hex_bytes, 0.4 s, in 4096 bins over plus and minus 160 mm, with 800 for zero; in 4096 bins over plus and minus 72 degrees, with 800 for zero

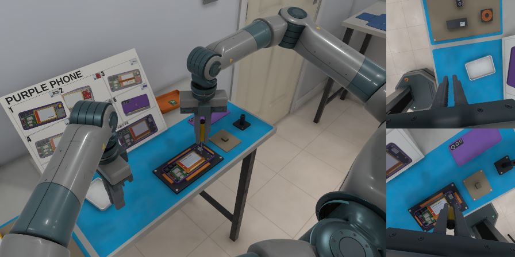R 30 614 655, 0 100 0, 100 0 6, 14. L -185 606 422, 0 100 0, -69 0 73, 13. Base. Camera 1545, 0 66 75, 100 0 0

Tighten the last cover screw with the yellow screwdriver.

7F87F580C7FB808298FFB800800800800800800E69800800800
